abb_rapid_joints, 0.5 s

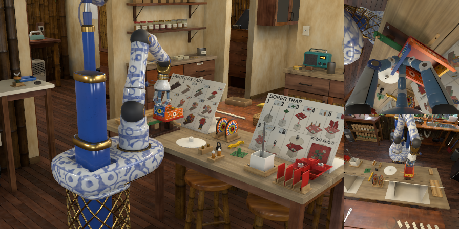R joints -37 19 -11 103 6 66 23, 409 198 150, -14 -3 -99, 99 0 -14, 6, tips 0 -14 147, 7 5 146, -7 6 145. Torso joints 493. Base. Camera -1076 -1417 751, 67 69 -28, 72 -70 1
MoveAbsJ [-37.3,19.0,-11.1,103.5,6.0,66.0,23.5], vmax, fine, tool0;
g_MoveTo 5.6;
Set_thumb [0.0,-14.5,146.9];
Set_index [6.7,5.5,145.6];
Set_middle [-7.2,5.7,145.2];
Set_torso [492.6];
Set_base [0.0,0.0,0.0];

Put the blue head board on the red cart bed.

MoveAbsJ [-37.6,18.2,-11.2,105.7,5.7,63.0,24.1], vmax, fine, tool0;
g_MoveTo 0.0;
Set_thumb [0.0,-8.2,144.2];
Set_index [3.0,1.1,142.3];
Set_middle [-3.5,2.3,143.1];
Set_base [0.0,-0.2,0.0];
